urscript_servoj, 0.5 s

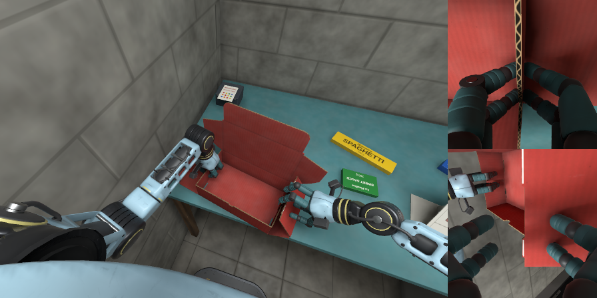R joints 39 65 -76 116 -84 27 -52, 385 -91 950, 17 76 -63, -14 -61 -78, 56, tips 19 -36 119, 19 36 119, -19 36 119, -19 -37 119. L joints 14 12 -18 87 17 -90 -85, 475 185 842, 9 -7 -99, 21 98 -5, 0, tips 18 6 130, 19 -6 129, -19 -7 129, -19 6 128. Torso joints 821. Base. Head 17 54. Camera 120 20 1512, 57 18 -80, 30 -95 0
servoj([0.6824, 1.1346, -1.3289, 2.0268, -1.4581, 0.4798, -0.9054]) # right
rq_move(127) # right
set_thumb([0.019, -0.036, 0.119]) # right
set_index([0.019, 0.036, 0.119]) # right
set_middle([-0.019, 0.036, 0.119]) # right
set_ring([-0.019, -0.037, 0.119]) # right
servoj([0.2407, 0.2028, -0.3094, 1.5146, 0.3040, -1.5747, -1.4873]) # left
rq_move(255) # left
set_thumb([0.018, 0.006, 0.130]) # left
set_index([0.019, -0.006, 0.129]) # left
set_middle([-0.019, -0.007, 0.129]) # left
set_ring([-0.019, 0.006, 0.128]) # left
set_torso([0.821])
set_base([0.000, 0.000, 0.0000])
set_head([0.3043, 0.9357])

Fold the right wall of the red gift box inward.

servoj([0.4076, 1.3503, -1.1359, 1.9345, -0.8191, 0.5529, -1.6492]) # right
set_index([0.019, 0.036, 0.120]) # right
servoj([0.2458, 0.1992, -0.3116, 1.4824, 0.3041, -1.5587, -1.4930]) # left
set_thumb([0.018, -0.015, 0.117]) # left
set_index([0.020, 0.024, 0.109]) # left
set_middle([-0.018, 0.021, 0.110]) # left
set_ring([-0.018, -0.021, 0.110]) # left
set_base([0.000, 0.000, 0.0001])
